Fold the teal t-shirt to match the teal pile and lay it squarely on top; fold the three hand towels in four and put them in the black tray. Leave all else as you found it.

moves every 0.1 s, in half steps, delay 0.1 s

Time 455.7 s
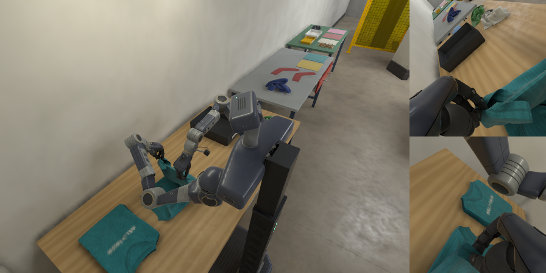C540 R474740450501600502437502422001t515539623i517556625m506555624r490542556l478542551e526680539 L433740484502600501436502423000t515446618i526441627m505460617r490457556l478458551e443726406

R482528474501500498500 L482530474503500500500
R479530474504500498500e466506469 L481532473502500497500
R481534473504502498500 L481534473502500497500
R481536473504502498500 L479536472504500498500
R481538473502500497500 L479538472504500498500
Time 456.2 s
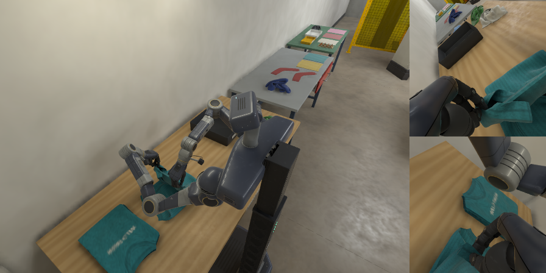C540 R468749443503600504437506423001t515539623i517556625m506555624r490542556l478542551e516683531 L428749477504600504436506423000t515446618i526441627m505460617r490457556l478458551e445731400

R481538473505500496500 L481538473505498496500
R481540473505500496500 L482540474505500496500
R482542474505500496500e472518461 L482542474505500496500
R484542475505500496500 L482542474506500495500
R484540478505500496500 L484542475506500495500
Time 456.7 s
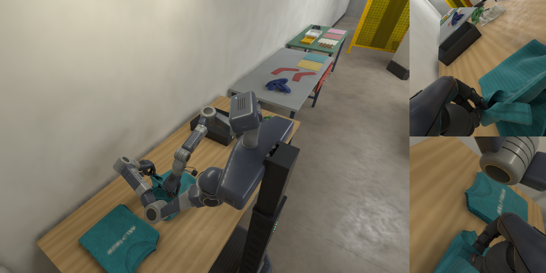C540 R462760436508599509437512423001t515539623i517556624m506555624r490542556l478542551e507689520 L421760470507599509437512423000t515446618i526441627m505460617r490457556l478458551e448736395

R486542479508500496500 L486540479505500496500
R489542482506500495500 L489540484505500496500e503502492
R489538484505500496500 L491540486505500496500
R491536488504500498500 L491538486505500496500
R494536488504500498500 L493534490505500496500
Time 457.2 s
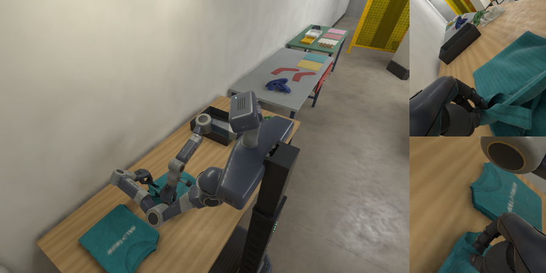C540 R458771431513598514438519424001t515539623i517556624m506555624r490542556l478542551e502696510 L417771464512598515438519424000t515446618i526441627m505460617r490457556l478458551e450739393

R494534491505500496500e489514469 L496532492505500496500t505479487
R496528492 L498528493502500497500
R499514494503502500500 L499514494501500498500
L501502498
hold
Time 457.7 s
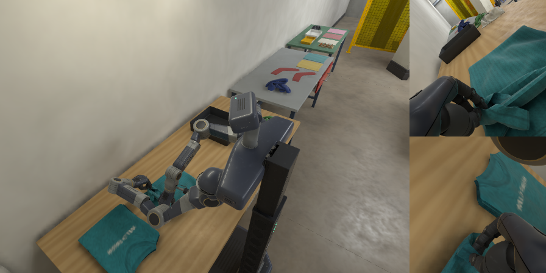C540 R456780428516597518439524425001t515539623i517556624m506555624r490542556l478542551e499699503 L415780462516597518438524425000t515445618i526441627m505460617r490457556l478458551e451741393

hold
R502498501
hold
hold
R502498501 L503496502
hold
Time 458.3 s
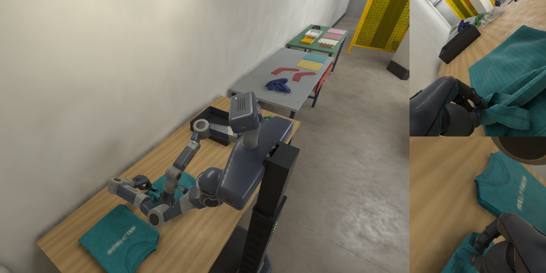C540 R456780428515597519438524425001t515539623i517556624m506555624r490542556l478542551e499699503 L415780462515597519438524425000t515445618i526441627m505460617r490457556l478458551e451741393

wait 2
R503498500
hold
R502502501 L503502500
R499510502 L500510500
R497518500 L497518500
R496520499 L494518501
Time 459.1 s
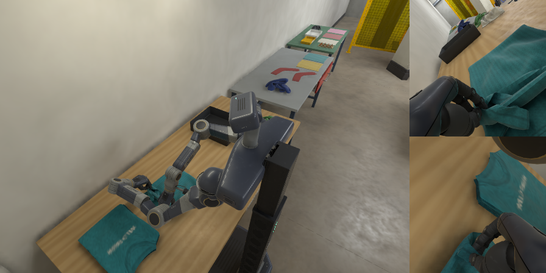C540 R455781428515597519438524425001t515539623i517556624m506555624r490542556l478542551e499700503 L415781462515597519438524425000t515445618i526441627m505460617r490457556l478458551e451740393

R494520501 L494518501
R496518502 L494518501
R499514502 L497514500
R500506500
L503500500
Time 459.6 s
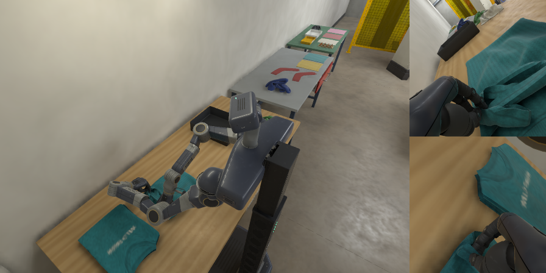C540 R453787428516597519438524425001t515539623i517556624m506555624r490542556l478542551e499704502 L413787462516597519438524425000t515445618i526441627m505460617r490457556l478458551e450739396

hold
hold
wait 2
R502498501499500502500t505535482 L503498502499500502500
R503498500496500502500t504529486i503484493m499487492r500500501l500500501 L502498501498500503500t504485491i494521491m500500501r500501501l501501501
R503500500496500502500t502513495i504493497m499495497r500500503 L503498500496500502500t502502501i496511496m501491505r500501502l501502503
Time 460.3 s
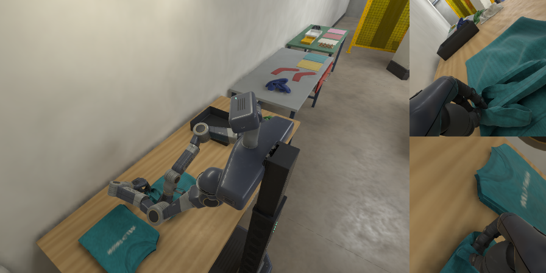C540 R453787428515597518438523425001t515539623i518556624m506555624r490542556l478542551e499704502 L413787462515597518438523425000t515445618i526441627m505460617r490457556l478458551e450739396

R501500498498500503500t500497500i503501500m500505500r500498508l501497505 L504498498496500502500t501516505i498503498m501484507r500503506l501503506
R501498498496500505500t498493502i502505501m499507501r500499505l501498506 L501498498498500503500t500523506i498498498m501479508r500502508l500502506
R501498498t499492502i502506501m500506501 L500498497498500503500t500523507i498502498m501483508
R500500497496500502500t499492501i501507501m499505501r500500502l500500504 L501498496496500505500t498526504i498497499m501484505l500500503
R500500497495500504500t500496500i500503500l500500502 L501498496495500504500t500509501m501492501r500500502
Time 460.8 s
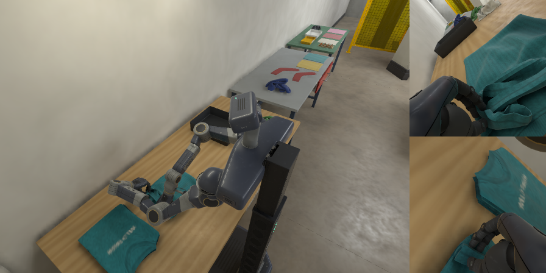C540 R452787428512598515438520424015t515532625i524562626m506562625r490541563l479539558e500705503 L412787461512598515438519424011t515467625i524439625m506442625r490460565l479461558e450739396

R498500496494500505500t500496500i500504500m500504500r500500502 L499500494494500505500t500504499i499493499m500489500r500500501
R496500492491500508500t500498500i500502500m500502500r500500502e502504504 L496500492492500507500t500498499
R494500488490500510500t500496500i500504500m500504500r500499501 L494500488488500509500t500501499i500494499m500490500
R491502486488500509500 L491500486487500510500i500496500
R489504484490500507500 L489502484491500508500
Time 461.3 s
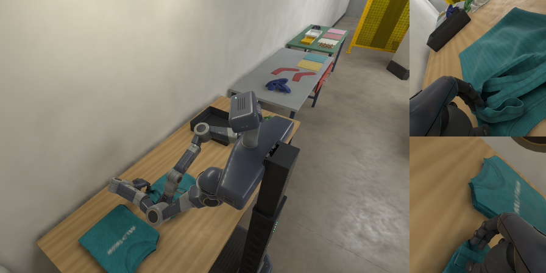C540 R451787425507599508437511423025t515527625i524567626m506567626r490541566l479539559e500706505 L410787459507599508437511423029t515474624i523430624m506430625r490460566l479461560e450738394

R488502483492500507500 L488500483492500507500i500500501m500499501
R489500482492500507500 L486500482492500507500i500501501
R489500484492500507500 L489500482492500507500i500502501m500502501
R492500487492500507500 L492500487494500505500i500502500m500503500
R496498489494500505500i500501500 L494498491494500505500i500501500m500501499
